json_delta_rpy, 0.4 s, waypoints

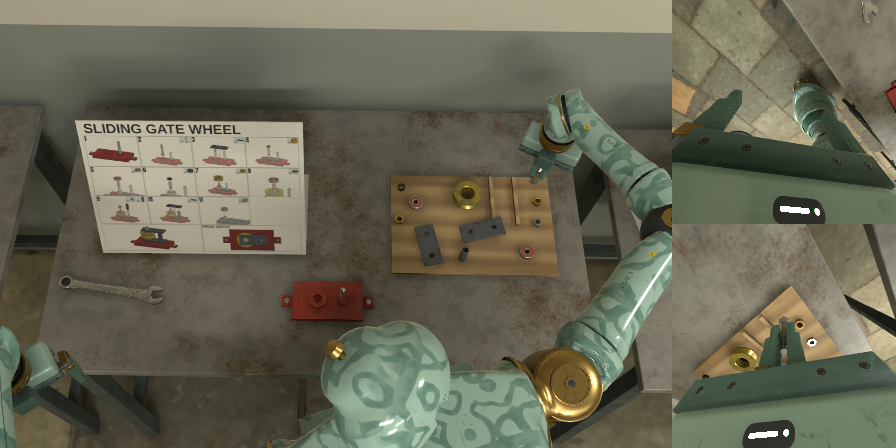R 526 -491 923, 1 1 -100, -73 -68 -1, 9. L 319 485 1142, 0 0 -100, 23 -97 0, 110. Base. Camera -62 150 2222, 42 -14 -90, -33 -95 0

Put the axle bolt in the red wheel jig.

{"right": {"position": {"x": -9.6, "y": 54.1, "z": 64.5}, "rotation": {"roll": 0.2, "pitch": 0.2, "yaw": 4.3}, "grip": 0.00}, "left": {"position": {"x": -0.3, "y": 0.4, "z": -0.1}}, "base": {"forward": 0.1, "left": 0.2, "turn_left": 0.0}}
